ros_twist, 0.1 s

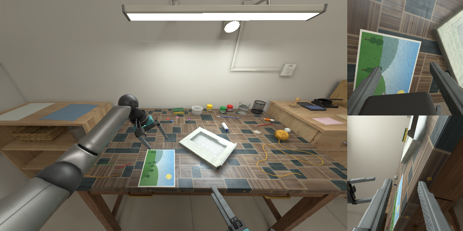R 327 -147 23, 95 31 -4, 2 -19 -98, 42. L 510 81 101, 13 -38 -92, 30 -87 40, 80. Camera 101 1 482, 87 1 -50, 1 -100 0

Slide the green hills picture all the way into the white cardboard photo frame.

right_twist: {linear: {x: 0.004, y: 0.220, z: -0.036}, angular: {x: 0.49, y: 0.08, z: -0.06}}
right_gripper: {position: 0.042}
left_twist: {linear: {x: 0.023, y: -0.014, z: -0.058}, angular: {x: 0.49, y: -0.34, z: -0.41}}
left_gripper: {position: 0.080}
